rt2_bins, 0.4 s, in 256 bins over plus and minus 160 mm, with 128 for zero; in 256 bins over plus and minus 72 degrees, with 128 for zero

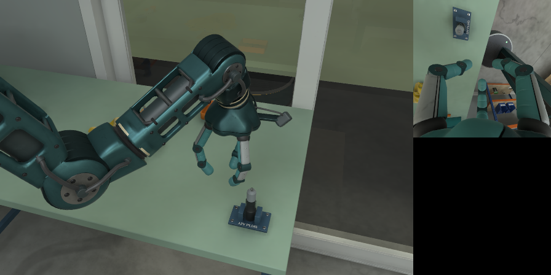R 427 -230 194, -20 4 -98, -96 18 20, 45, tips 0 -31 152, 27 16 153, -27 16 153. Base. Camera -79 -429 708, 71 33 -62, 41 -91 -3

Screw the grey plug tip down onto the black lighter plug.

0 128 128 129 128 128 128 177 128 128 128 128 128 128 128 128 128 128 128 128
